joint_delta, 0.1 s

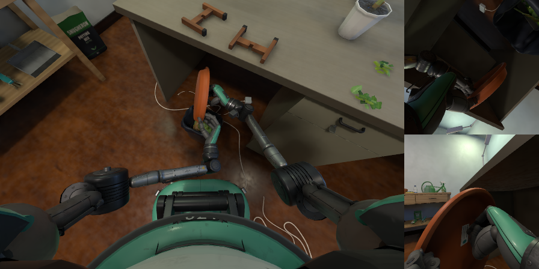R joints 34 7 -17 56 123 -46 -79, 602 -9 551, 16 87 -47, 79 17 59, 0, tips 21 44 81, 17 48 125, 7 44 75, -10 40 66, -22 39 60. L joints 39 9 -88 72 -70 -78 10, 487 -9 540, 81 58 11, -59 78 22, 0, tips 16 -40 124, 21 -53 126, 6 -52 126, -12 -58 121, -27 -54 108. Torso joints 99. Base. Head -1 51. Camera 211 -2 1093, 34 -2 -94, -2 -100 1

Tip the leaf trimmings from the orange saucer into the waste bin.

R504496493500492507503500t501500500i499504502m500500500r500500501l500500500 L501518499519498509519500t503463480i497527485m499514491r501509496l501501500 B500500500
